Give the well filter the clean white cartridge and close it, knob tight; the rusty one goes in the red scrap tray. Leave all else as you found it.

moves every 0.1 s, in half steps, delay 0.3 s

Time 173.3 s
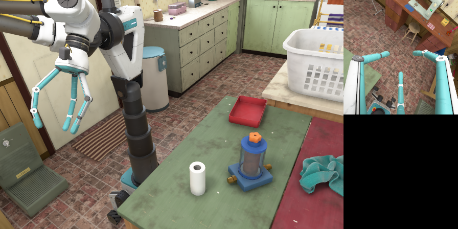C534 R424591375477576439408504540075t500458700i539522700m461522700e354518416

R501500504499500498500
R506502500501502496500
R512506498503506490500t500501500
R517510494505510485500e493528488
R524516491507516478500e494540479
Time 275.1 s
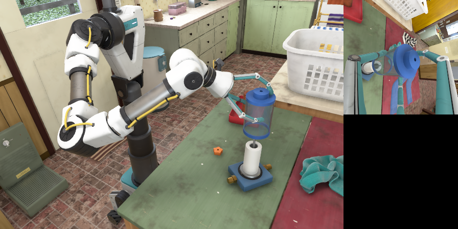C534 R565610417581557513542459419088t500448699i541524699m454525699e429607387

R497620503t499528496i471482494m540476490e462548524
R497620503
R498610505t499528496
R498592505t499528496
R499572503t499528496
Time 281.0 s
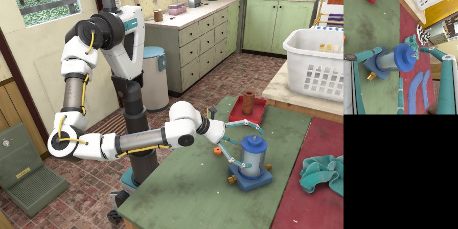C534 R558652416579560514544460420125t500431699i560535699m441534699e413619394

hold
hold
hold
R479486514496496508500t500508500i494497500m505497500
R463480526493494517500t500513500i489494500m510494500
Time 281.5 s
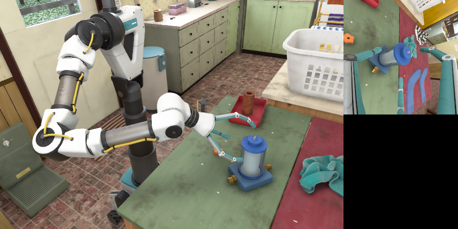C534 R551645415579560514544460420125t500431699i560535699m441534699e407614391

R461490544489488529500t500514500i489493500m511494500
R474510558486486537500t500514500i489493500m511494500
R488532568483482542500t500513501i489493501m511494501
R497542573484482544500t500513500i489494500m511494500
R497544575483482547500t500512500i489494500m510494500
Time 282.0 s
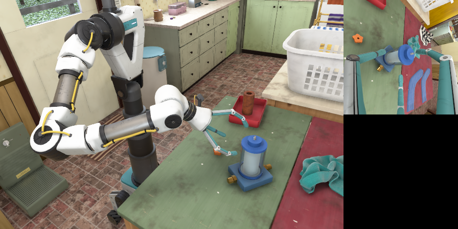C534 R546644419572567514551462423098t500446699i549528699m451528699e407611389

R496546576483482547500t500505500i490494500m510494500
R498546577483482547500t500504500i496498500m504497500
R498548577483480547500t500503500i496498500m504497500
R498548577483482547500t500507499i492496498m508495498
R498548577482480545500t500501500i498499500m502499500
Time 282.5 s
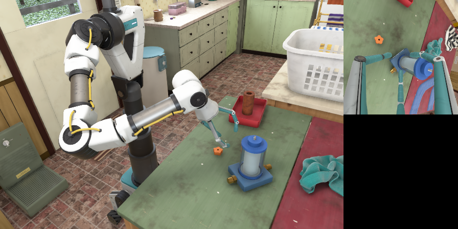C534 R543654432547587513570472434061t500463699i531518699m468519700e427612390

R499552575482482545500t500507499i491495498m509495498
R500556570482482545500t500498501i503501501m498502501
R499566562484484538500m497502501e591514558
R498574552487488530500
R497578537
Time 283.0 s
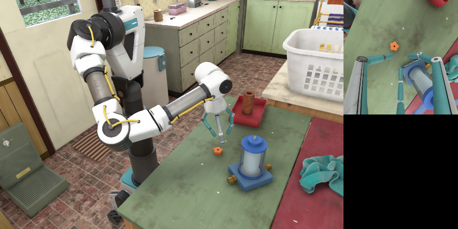C534 R541665447517598506584489446043t500471698i523514698m476514698e452613397

R497570520497496510500
R498550511
hold
hold
hold
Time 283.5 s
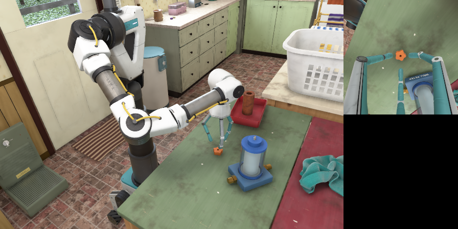C534 R539679454500600500588500453054t500466700i529516699m471517700e465617407

hold
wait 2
R498518501
R498538501
R498552501
R501548502
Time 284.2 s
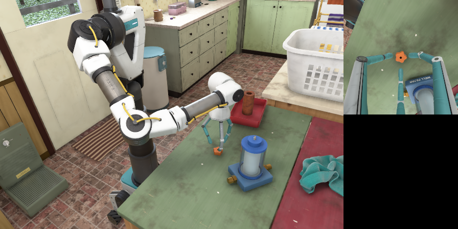C534 R539682454500600500588501453054t500466700i529516699m471517700e464618407

R499534503
hold
hold
hold
hold
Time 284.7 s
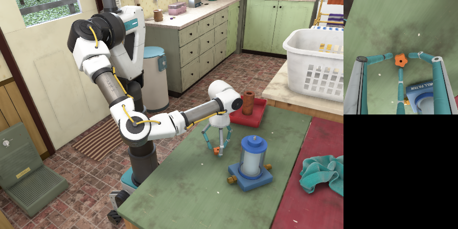C534 R539690454499600501588501453054t500466700i529516699m471517700e463620408

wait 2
Rt500505500i496498500m504497500
hold
Rt500505500i496498500m505497500
Rt500505500i496498500m505498500
Rt500505500i496498500m505498500
Rt500505500i496498500m505498500
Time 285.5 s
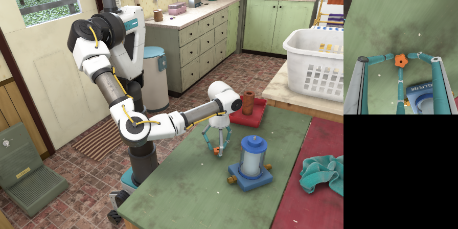C534 R539691454500600500588501453046t500471700i526515699m474514700e463620408

Rt500501500i499500500m501499500
Rt500508498i490494497m510494497
Rt500516495i480488493m520488493
Rt500521493i473484490m527484489
hold
hold
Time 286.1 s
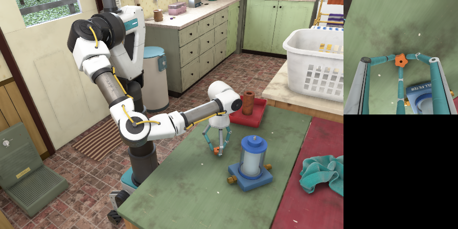C534 R539691454500600500588501453035t500477700i522513699m480512700e463620408

R501470502i474484490m525485490e501496497
R503440501e506486494
R507404495
R510384488498496501500
R515374477498490501500e529424464
